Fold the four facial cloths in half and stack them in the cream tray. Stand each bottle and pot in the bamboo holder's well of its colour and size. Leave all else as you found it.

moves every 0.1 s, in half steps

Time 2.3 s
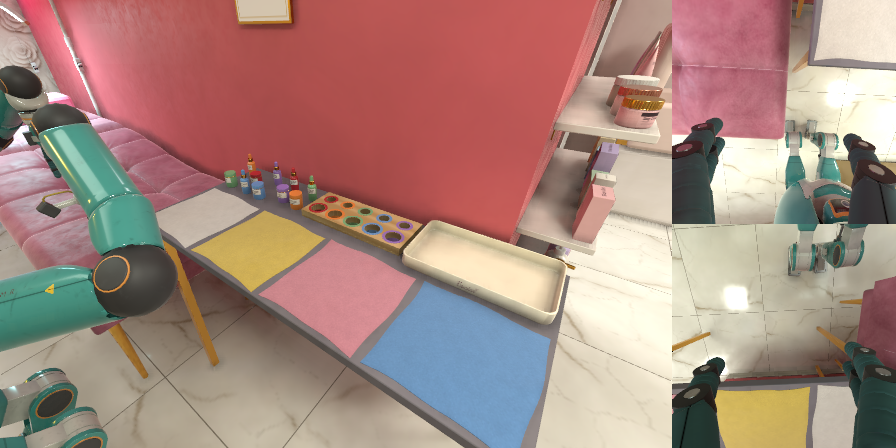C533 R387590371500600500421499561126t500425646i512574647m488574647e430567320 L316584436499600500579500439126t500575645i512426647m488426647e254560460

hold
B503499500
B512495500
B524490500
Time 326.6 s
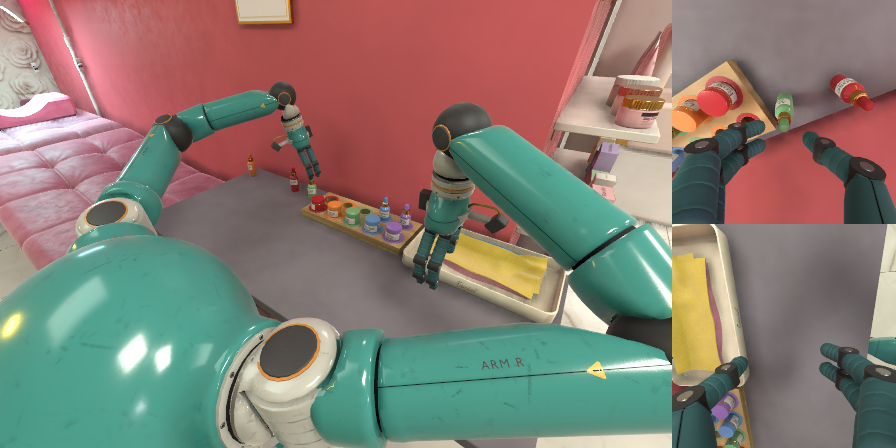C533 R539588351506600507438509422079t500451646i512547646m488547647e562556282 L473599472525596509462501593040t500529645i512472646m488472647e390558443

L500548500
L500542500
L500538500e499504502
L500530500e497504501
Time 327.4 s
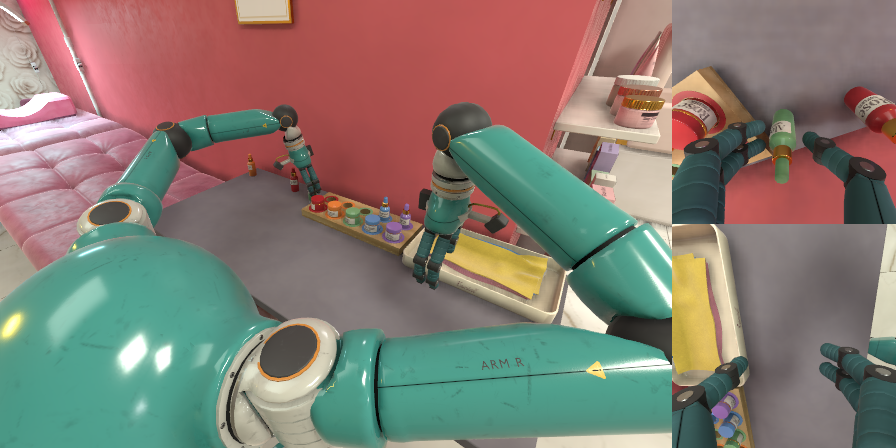C533 R539588351506600507438509422079t500451646i512547646m488547647e562556282 L473612472525596509462501593040t500529645i512472646m488472647e388562444

L500500500
Lt500495500i500504500m500505500
hold
Lt500495500i500504500m500505500
Lt500495500i500504500m500505500
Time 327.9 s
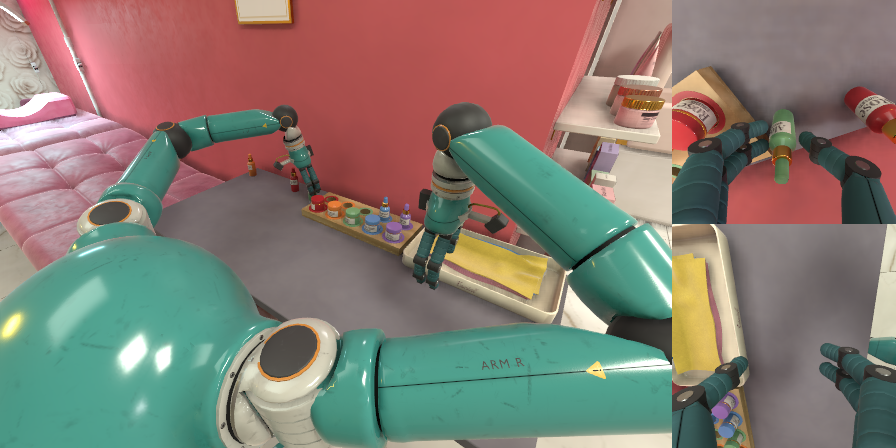C533 R539588351506600507438509422079t500451646i512547646m488547647e562556282 L473612472525596509462501593031t500524645i512475646m488477647e388563444

Lt500495500i500504500m500505500
Lt500495500i500504500m500505500
Lt500495500i500504500m500505500
Lt500501500i500504500m500505500
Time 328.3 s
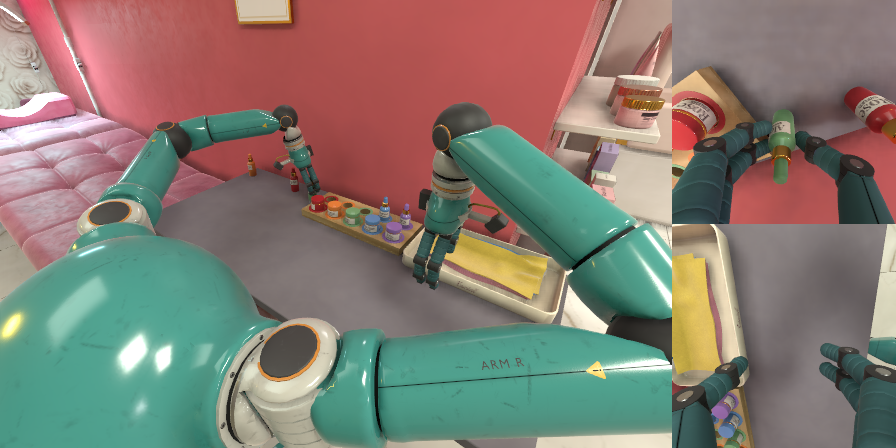C533 R539588351506600507438509422079t500451646i512547646m488547647e562556282 L473612472525596509462501593022t500519646i512480646m488481647e388563444

Lt500501500i500504501m500500499
Li500504500m500500499
Lt500498499i500499500m500502499
Lt500494498i500502499m500505499
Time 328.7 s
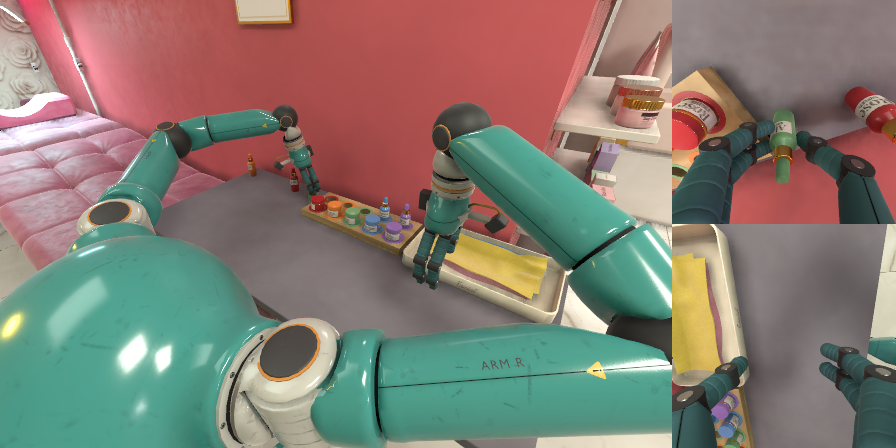C533 R539588351506600507438509422079t500451646i512547646m488547647e562556282 L473612472525596509462501593022t500521646i512482647m488482646e388562444

Lt500491497i500505498m500507498
Li500506498
Lt500494498i500505498
Lm500506499
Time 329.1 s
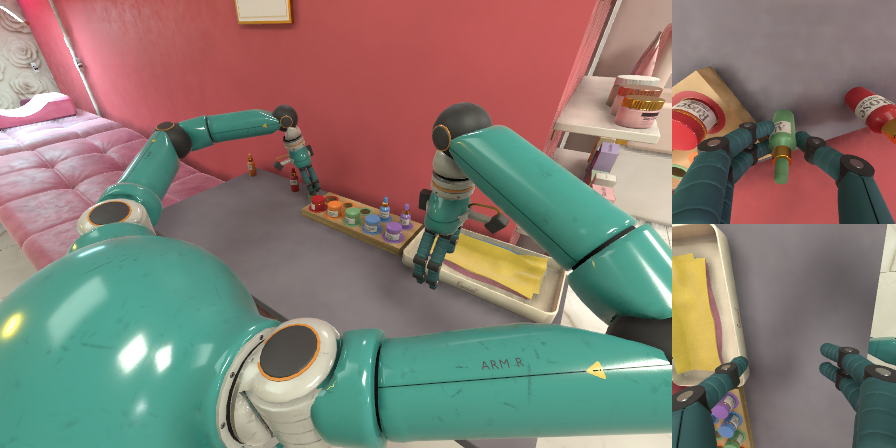C533 R539588351506600507438509422079t500451646i512547646m488547647e562556282 L473612472525596509462501593020t500519645i512482646m488483646e388563444

Li500504499
hold
hold
L500494500
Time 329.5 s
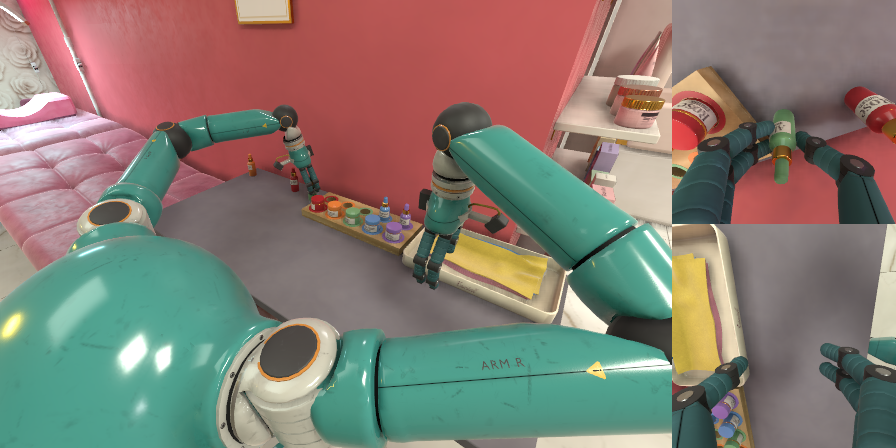C533 R539588351506600507438509422079t500451646i512547646m488547647e562556282 L473612472525596509462501593020t500519645i512482646m488483647e388563444

L500488500
L500480500
L500476500
L500470500
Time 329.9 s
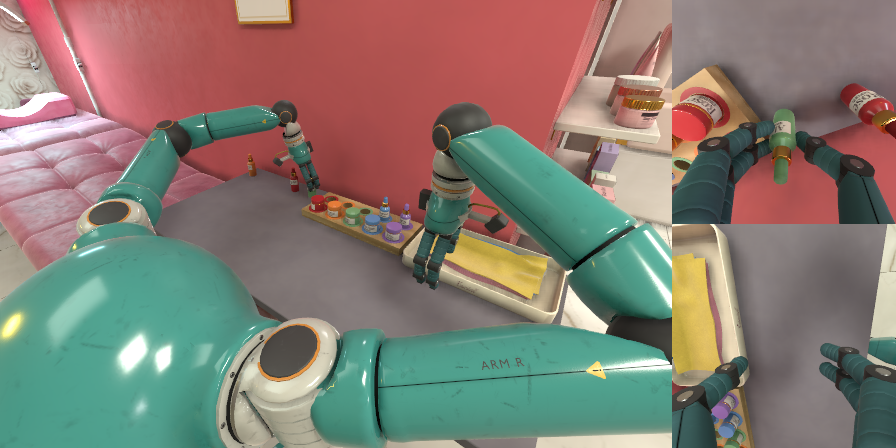C533 R539588351506600507438509422079t500451646i512547646m488547647e562556282 L473609472525596509462501593020t500519645i512482646m488483647e388561443

L503464499i500505498m500507497
L510460493t500493498i500506498
L516460488t500492497m500508497
L527468479
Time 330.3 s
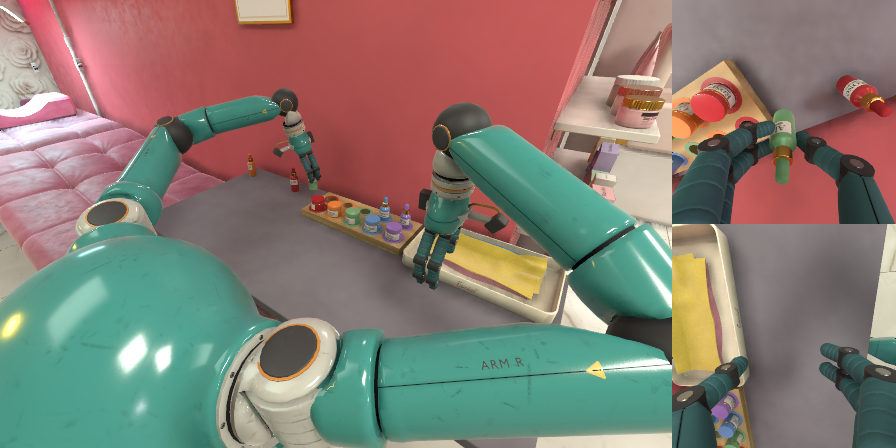C533 R539588351506600507438509422079t500451646i512547646m488547647e562556282 L475601471525596509462501593019t500520645i512483646m488483646e391558443

L536480472
L542492470
L542496470
L542498470
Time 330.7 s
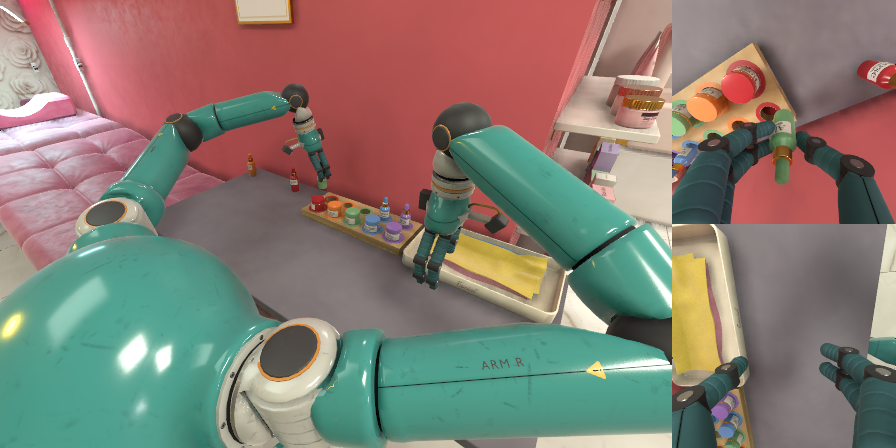C533 R539588351506600507438509422079t500451646i512547646m488547647e562556282 L483598465524597509462501593019t500519645i512482646m488483646e398557442

L542500468
L542500468e534490493
L542500468
L542498468500500500500
